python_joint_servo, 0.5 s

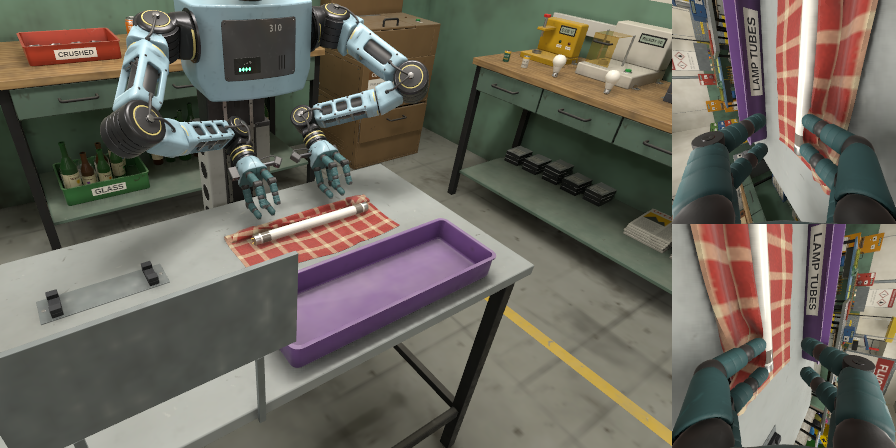R joints 67 31 -130 136 -14 -106 120, 349 -103 73, 86 0 -51, 51 0 86, 35, tips 18 -26 131, 19 26 131, -19 26 131, -19 -26 131. L joints 72 28 -134 136 -10 -107 126, 349 105 74, 86 -1 -52, -52 -1 -86, 36, tips 18 26 131, 19 -26 131, -19 -26 131, -19 26 131. Torso joints 719. Base. Camera 1205 -506 673, -67 48 -56, 54 84 6
right.servo_j([1.166, 0.539, -2.270, 2.368, -0.239, -1.849, 2.103])
right.gripper.move(0.035)
right.move_thumb(0.018, -0.026, 0.131)
right.move_index(0.019, 0.026, 0.131)
right.move_middle(-0.019, 0.026, 0.131)
right.move_ring(-0.019, -0.026, 0.131)
left.servo_j([1.248, 0.490, -2.340, 2.379, -0.176, -1.860, 2.196])
left.gripper.move(0.036)
left.move_thumb(0.018, 0.026, 0.131)
left.move_index(0.019, -0.026, 0.131)
left.move_middle(-0.019, -0.026, 0.131)
left.move_ring(-0.019, 0.026, 0.131)
torso.move(0.719)
base.move(0.000, 0.000, 0.000)

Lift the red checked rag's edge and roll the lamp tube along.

right.servo_j([1.104, 0.552, -2.258, 2.326, -0.291, -1.825, 2.088])
right.gripper.move(0.036)
right.move_ring(-0.019, -0.025, 0.131)
left.servo_j([1.174, 0.502, -2.331, 2.344, -0.239, -1.858, 2.175])
left.move_index(0.019, -0.027, 0.131)
left.move_middle(-0.019, -0.027, 0.131)
left.move_ring(-0.019, 0.027, 0.131)
